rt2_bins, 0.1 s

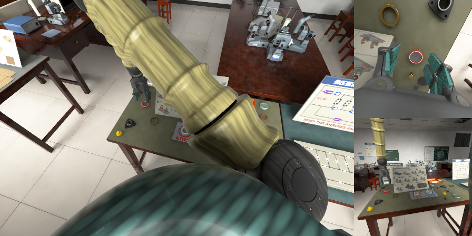R 788 -304 107, -2 0 -100, 84 54 -2, 66. Base. Head -38 54. Camera 109 -44 833, 47 -37 -81, -62 -79 0

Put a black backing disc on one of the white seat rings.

0 146 121 123 128 128 127 105 128 128 128 128 128
